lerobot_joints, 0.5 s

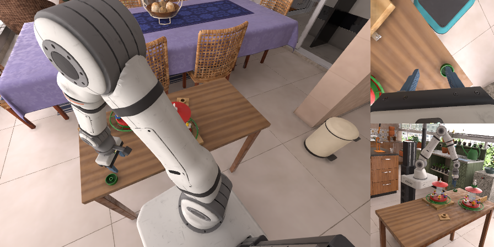R joints -33 23 131 0 26 164, 384 207 99, 0 0 -100, -75 66 0, 63. Torso joints 476. Base. Head -31 52. Camera -12 111 740, 53 -32 -79, -51 -86 0
{"j1.pos": -32.7, "j2.pos": 22.9, "j3.pos": 131.4, "j4.pos": -0.4, "j5.pos": 25.7, "j6.pos": 164.1, "grip.pos": 57, "t1.pos": 475.5, "forward.pos": 0.0, "left.pos": 0.0, "turn_left.pos": 0.0, "pan.pos": -30.9, "tilt.pos": 51.9}

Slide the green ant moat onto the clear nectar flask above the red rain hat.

{"j1.pos": -40.6, "j2.pos": 31.6, "j3.pos": 127.0, "j4.pos": 0.9, "j5.pos": 21.0, "j6.pos": 163.2, "grip.pos": 57, "t1.pos": 475.6, "forward.pos": 0.2, "left.pos": 0.0, "turn_left.pos": 0.0, "pan.pos": -30.8, "tilt.pos": 52.0}
